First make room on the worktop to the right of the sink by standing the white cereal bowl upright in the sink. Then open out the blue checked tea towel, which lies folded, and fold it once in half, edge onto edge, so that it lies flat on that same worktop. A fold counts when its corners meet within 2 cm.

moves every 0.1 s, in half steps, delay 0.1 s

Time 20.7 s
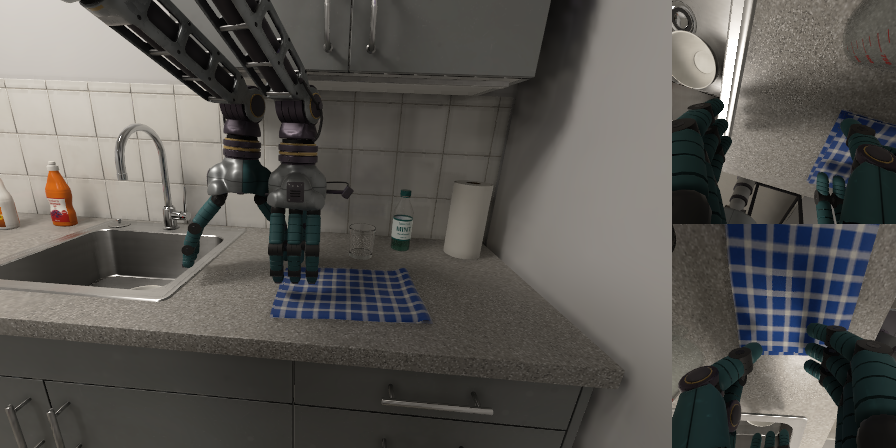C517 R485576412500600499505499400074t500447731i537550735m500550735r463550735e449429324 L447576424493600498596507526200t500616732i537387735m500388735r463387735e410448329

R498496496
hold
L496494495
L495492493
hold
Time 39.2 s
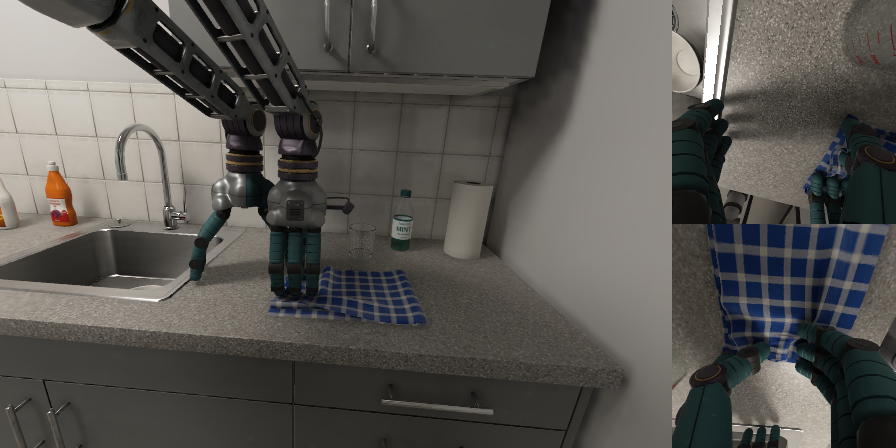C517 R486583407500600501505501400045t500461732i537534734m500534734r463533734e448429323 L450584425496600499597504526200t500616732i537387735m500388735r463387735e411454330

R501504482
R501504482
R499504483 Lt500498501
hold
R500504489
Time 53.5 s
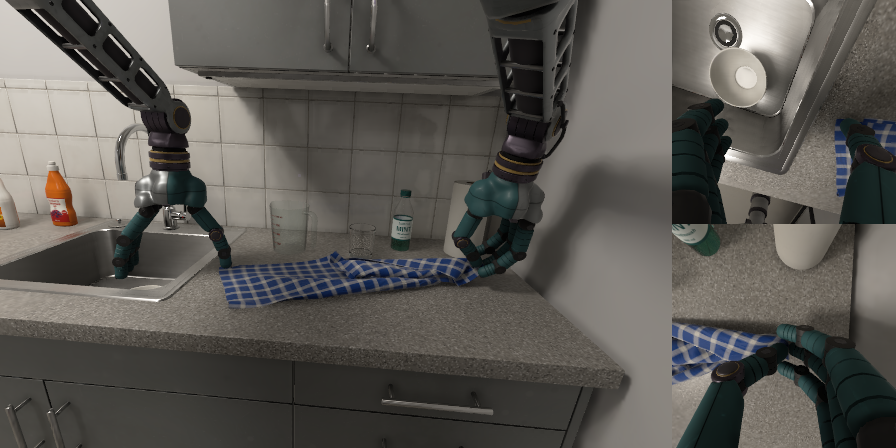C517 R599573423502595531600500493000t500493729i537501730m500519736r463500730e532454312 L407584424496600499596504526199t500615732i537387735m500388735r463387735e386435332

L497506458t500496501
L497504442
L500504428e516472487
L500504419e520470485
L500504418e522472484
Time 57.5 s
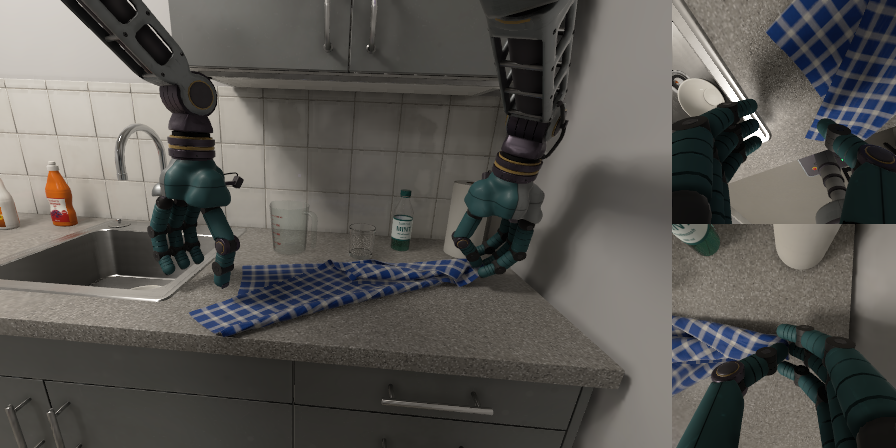C517 R599573423502595531600500493000t500493729i537501730m500519736r463500730e531453312 L434574402496600499581503442095t500570732i537447734m500447734r463449734e389421326

L536498543502536495500t500488500i500504500m500504500
L534498544503538497500t500488500i500502500
L536498543503538497500t500494500i500501500m500501500r500500501
L537498545501536497500t500496500i500503500m500504500r500503500
L537498545501536497500i500501500m500501500r500501500
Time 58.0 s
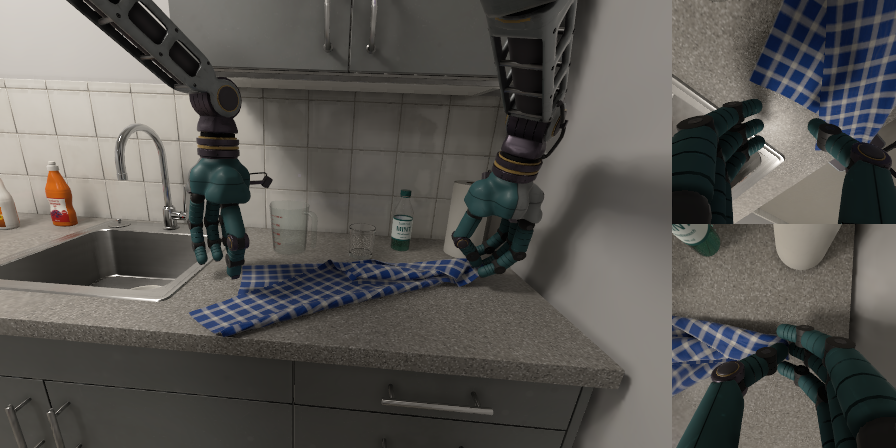C517 R599573423502595531600500493000t500493729i537501730m500519736r463500730e531453312 L443575414498600500558501418076t500556732i537452734m500452735r463451735e392434331

L535498542503536497500t500495500
L531498537503532497500t500498500r500501500
L523496529504524498500t500491498i500504499m500504499r500504499
L516498522504516498500t500498500i500499500m500499500r500499500
L508498509504510498500t500498500
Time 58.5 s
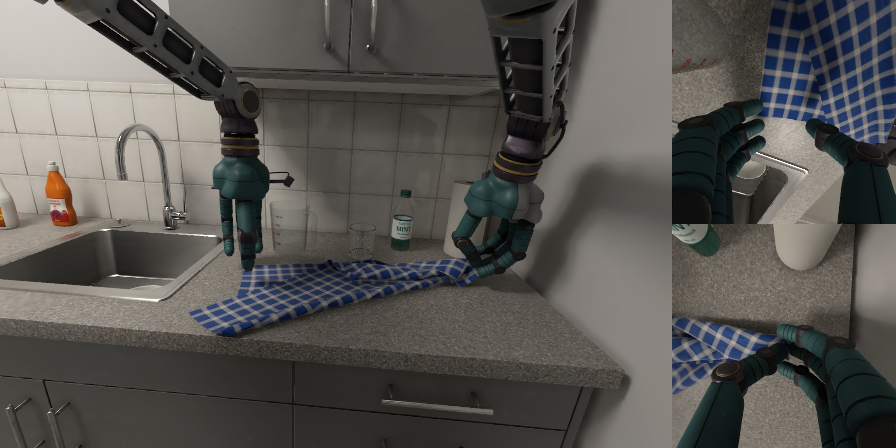C517 R599573423502595531600500493000t500493729i537501730m500519736r463500730e531453312 L452575424499600499533499406067t500550731i537454734m500455734r463455734e398448333

Lt500501501
L498494496502500499500r500499500
hold
hold
hold
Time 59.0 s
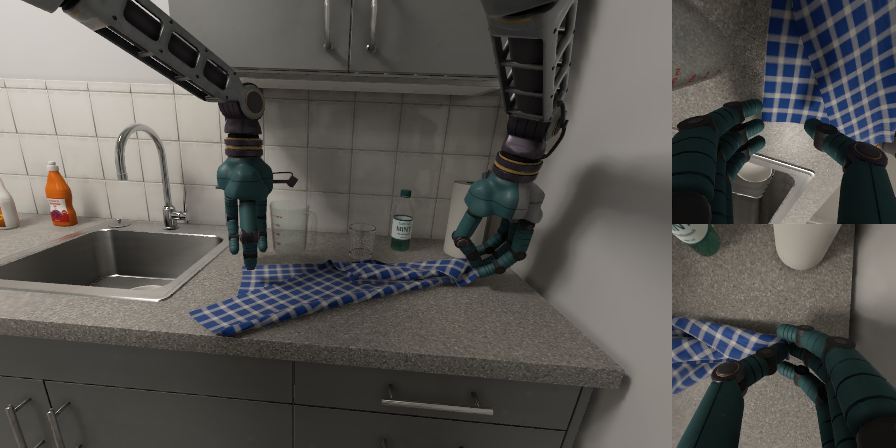C517 R599573423502595531600500493000t500493729i537501730m500519736r463500730e531453312 L453575425500600500531500405070t500551732i537452734m500453734r463452734e398448333

hold
L504508494500506500500
L511522491502512499500
L516536487502514499500
L512536488503512501500
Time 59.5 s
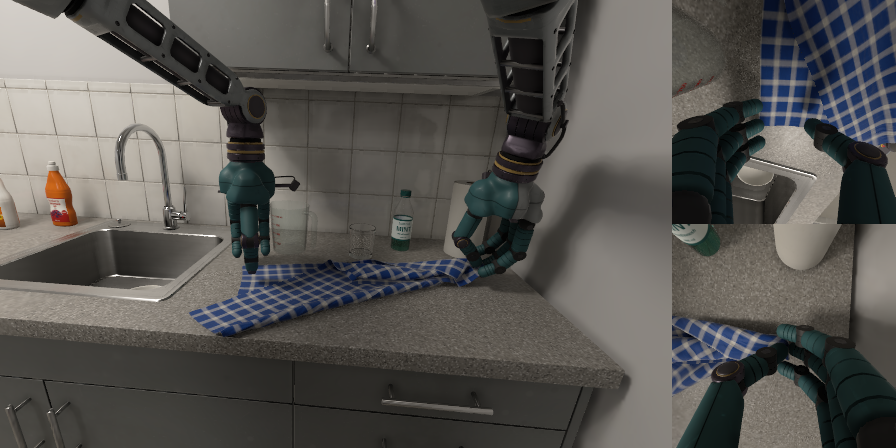C517 R599573423502595531600500493000t500493729i537501730m500519736r463500730e531453312 L455579424500600500525500403070t500551732i537452734m500453734r463452734e399450334

L507532491500508500500
L500524496
L497512497
L497504497502500499500
hold
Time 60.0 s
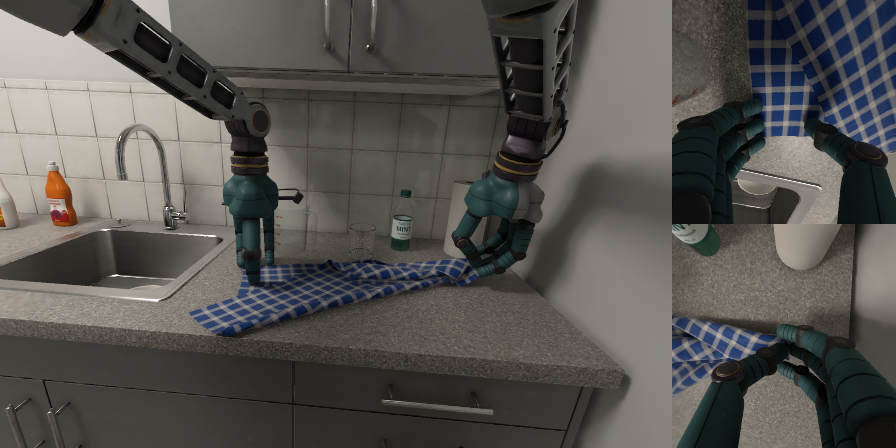C517 R599573423502595531600500493000t500493729i537501730m500519736r463500730e531453312 L456584423500600500521500402070t500551732i537452734m500453734r463452734e401454334

hold
Lt500498500i500502500m500502500r500502500
Lt500495500i500505500m500505500r500504500
L497502497
Li500505500m500505500r500504500
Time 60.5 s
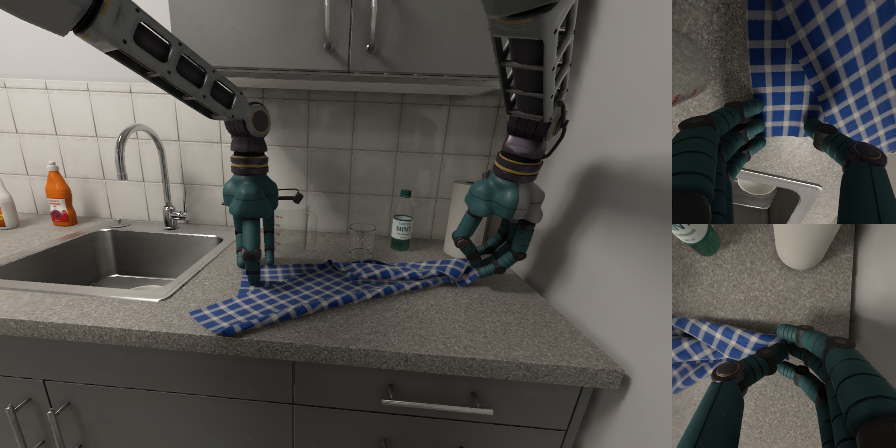C517 R599573423502595531600500493000t500493729i537501730m500519736r463500730e531454312 L456584423500600500521500402064t500548732i537456734m500456734r463455734e401454334

Lt500495500i500505500m500505500r500504500
Lr500504500
Lt500496500i500504500m500504500r500504500
Lt500496500i500504500m500504500r500504500
Lt500496500i500504500m500504500r500504500
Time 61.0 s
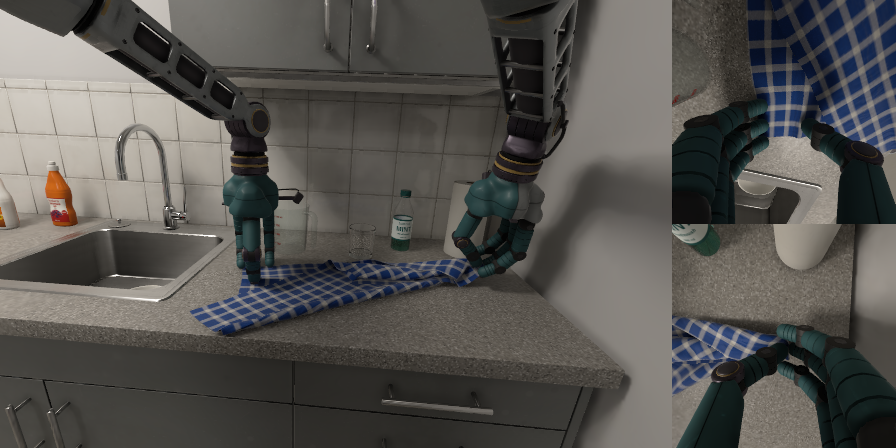C517 R599573423502595531600500493000t500493729i537501730m500519736r463500730e531453312 L456584423500600500521500402054t500544732i537462734m500462734r463461734e401454334

Lt500496500i500504500m500504500r500504500
Lt500496500i500504500m500504500r500504500
Lt500496500i500504500m500504500r500504500
Lt500496500i500504500m500504500r500504500
Lt500496500i500504500m500504500r500504500
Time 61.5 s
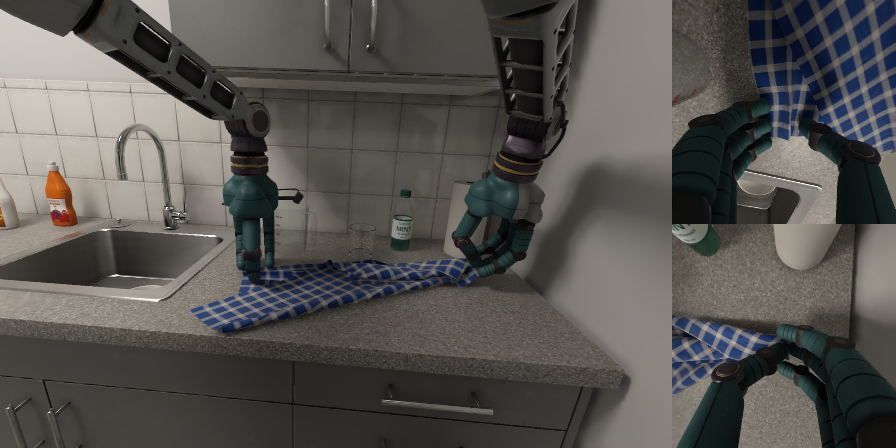C517 R599573423502595531600500493000t500493729i537501730m500519736r463500730e531453312 L456584423500600500521500402044t500540731i537468734m500468734r463466734e401454334

L497502497t500496500i500504500m500504500
Li500504500m500504500r500504500
Lt500496501i500504501m500504501
Li500504501m500504501r500503501
Lt500496500i500505500m500504500r500503500
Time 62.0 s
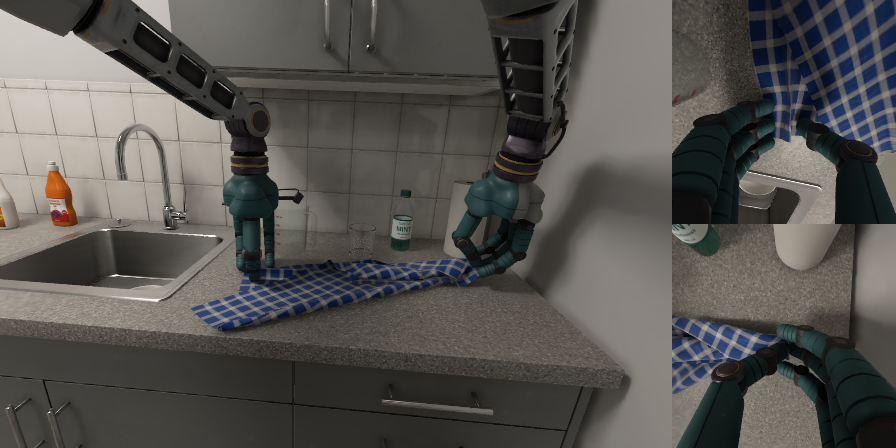C517 R599573423502595531600500493000t500493729i537501730m500519736r463500730e531453312 L456584423500600500521500402034t500535732i537473735m500473735r463471734e401454334

Lt500495500i500506500m500505500r500504501
Lt500495500i500506500m500505500r500505500
Li500506500m500505500
Lt500496500i500506499m500505500r500505500
Lt500496500i500506499m500505500r500505500
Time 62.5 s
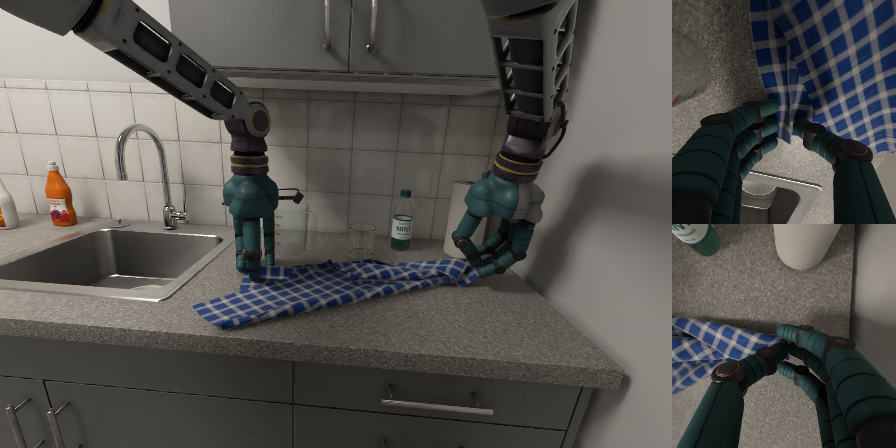C517 R599573423502595531600500493000t500493729i537501730m500519736r463500730e531453312 L456584423500600500521500402021t500530732i537481735m500480735r463477734e401454334

Lt500496500i500506500m500505500r500505500
Lt500496500m500505500r500505500
Lt500496500i500504500m500505500r500505500
Lt500496500i500505500m500505500r500505500
Lt500496501i500505500m500505500r500505500
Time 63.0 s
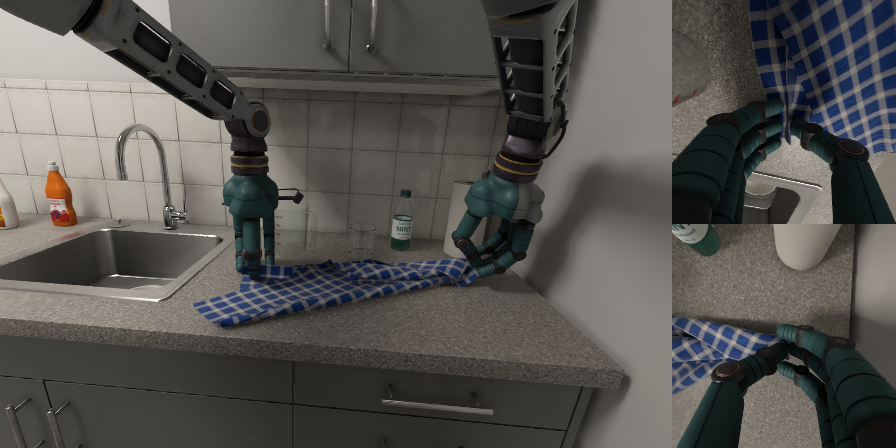C517 R599573423502595531600500493000t500493729i537501730m500519736r463500730e531453312 L456584423500600500521500402008t500524731i537488735m500487735r463485734e401454334

Lt500496501i500505500m500505500r500504500
Lt500496501i500505500m500505500r500504500
Lt500495500m500505500r500505500
Lt500495500
Lt500500499r500505500
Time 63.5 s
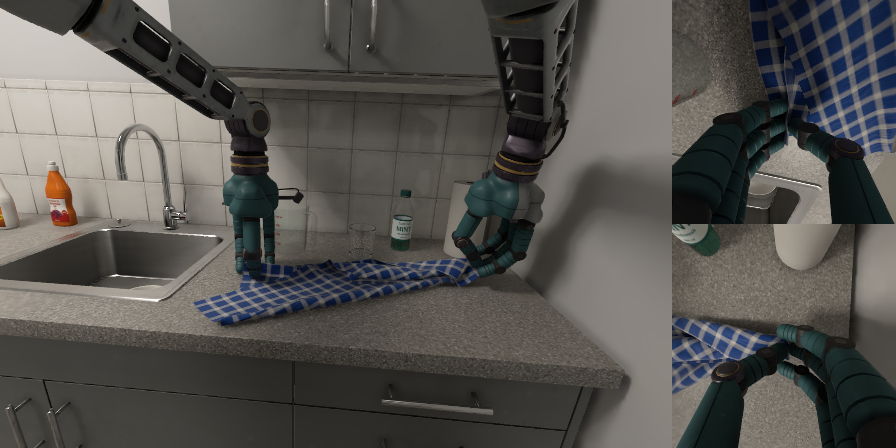C517 R599573423502595531600500493000t500493729i537501730m500519736r463500730e531454312 L456584423500600500521500402000t500520732i537495735m500492736r463491734e401454334

Lt500495498i500502499m500504498r500501499
Lt500487495i500506498m500508497r500504498
L496504495t500479492i500510496m500512495r500507496
Lt500478490i500510495m500513494r500508496
hold
Li500503498r500503499
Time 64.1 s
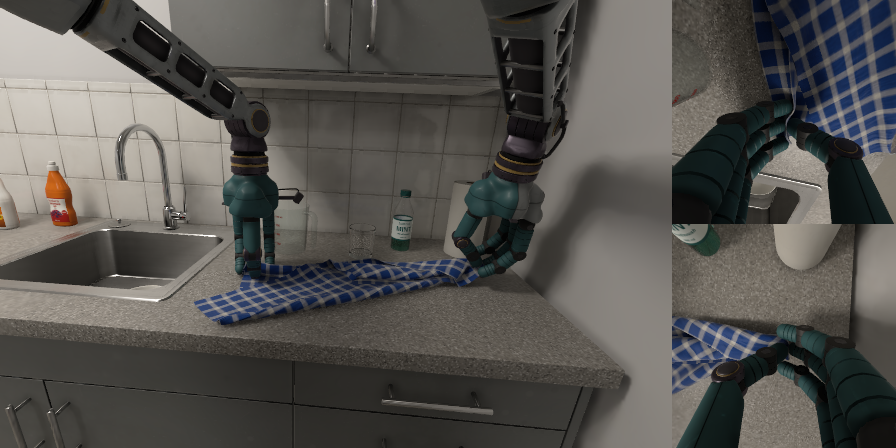C517 R599573423502595531600500493000t500493729i537501730m500519736r463500730e531454312 L456584423500600501521500402000t500518732i537504731m500491735r463500730e401454334

Lt500480491
Lm500515495
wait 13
L497504497
hold
hold
hold
hold
hold
hold
L497506497
hold
hold
hold
hold
hold
L496492495
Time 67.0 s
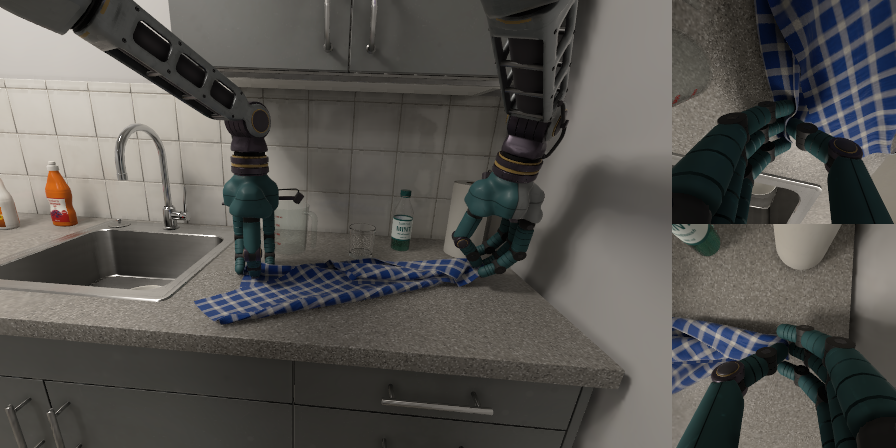C517 R599573423502595531600500493000t500493729i537501730m500519736r463500730e531454312 L456584423500600501521501402000t500517731i537504730m500490735r463501730e401454334

L496478495
L497460497
L497448497
L497450497
L496464495
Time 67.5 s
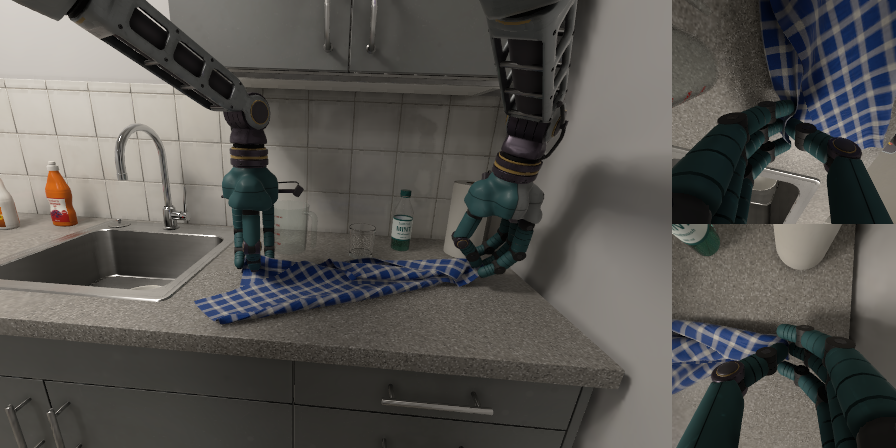C517 R599573423502595531600500493000t500493729i537501730m500519736r463500730e531453312 L456577423500600501521501402000t500515731i537504730m500489736r463501730e399447333

L497480497
hold
hold
hold
hold
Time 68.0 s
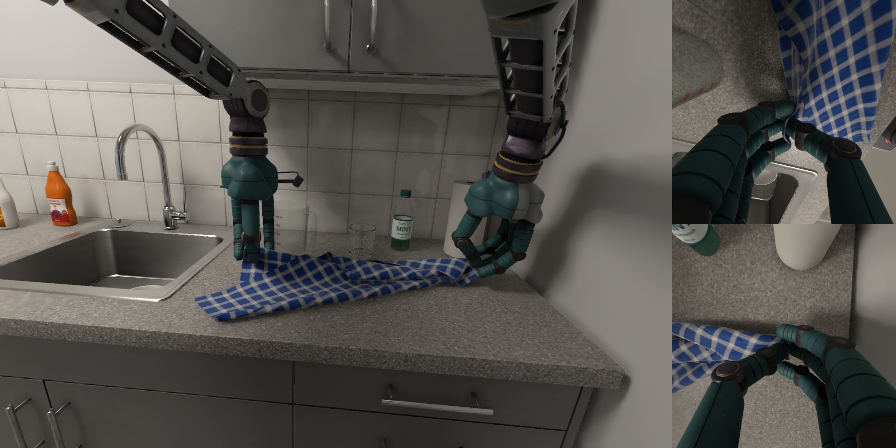C517 R599573423502595531600500493000t500493729i537501730m500519736r463500730e531453312 L456574423500600501521501402000t500515731i537504730m500489736r463502730e399446333

hold
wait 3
R497492493501494497500 L497492497502502499500
R496486491502488495500 L496488495504502500500
R495480487502480490500 L495482493507504501500
R494476485502474488500 L495476489509506501500
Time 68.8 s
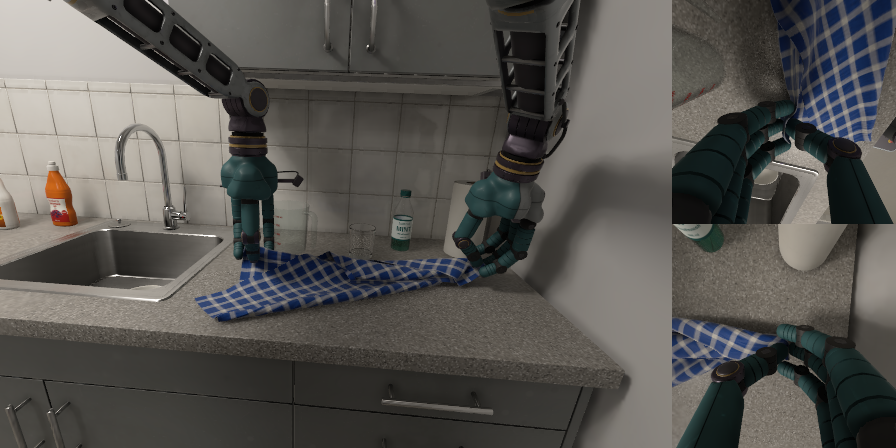C517 R599572422503595532600497501000t500493729i537501730m500519736r463500730e531449311 L456573423500600503520503402000t500515731i537504730m500489736r463502730e399443332

R493474483503468486500 L494472492511506500500e489468494
R493472483503466486500 L494472492511506500500e487466490
R493472483502466484500 L496472491512506502500e493468490
R495474483500466485500 L498472490512506502500e497468488
R494474481501466487500 L498472490512506502500e501468487
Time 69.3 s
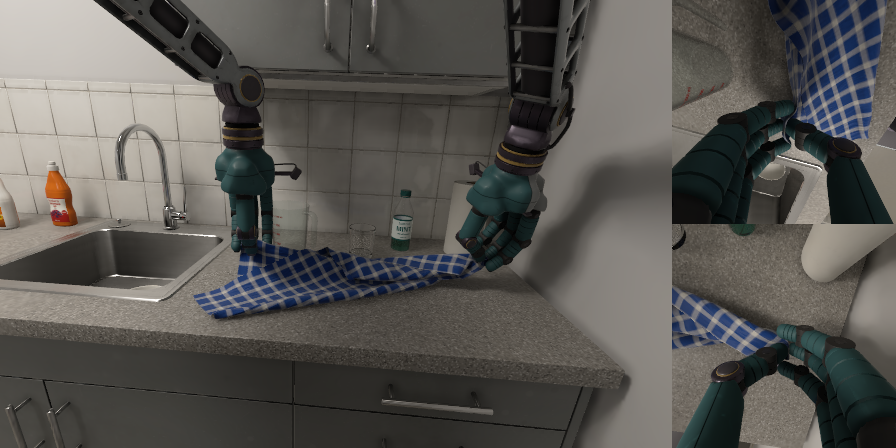C517 R598566419506594535594483529000t500493729i537501730m500519736r463500730e531436307 L455567421499599513514513402000t500515731i537504730m500488736r463502730e395430329

R496474480501466487500 L493474490511508500500
R494472481501466487500e503480488 L493472490511508500500
R493472483501466487500e503482486 L493470490512506502500
R493472483503466486500e509482485 L496472491512506502500
R497474482503466486500 L496474491512506502500
